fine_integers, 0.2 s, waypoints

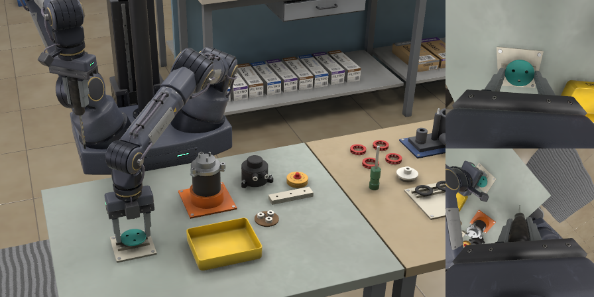R 338 -235 326, 0 0 -100, -67 -74 0, 29. L 536 -161 38, 0 0 -100, 0 100 0, 63. Base. Camera 1968 -352 1146, -82 24 -52, 30 95 -2
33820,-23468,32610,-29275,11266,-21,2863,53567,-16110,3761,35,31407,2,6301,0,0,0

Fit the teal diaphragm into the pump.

33792,-23428,32653,-29286,11270,-37,1860,52548,-14212,6965,31,31412,-6,5710,-12,0,0
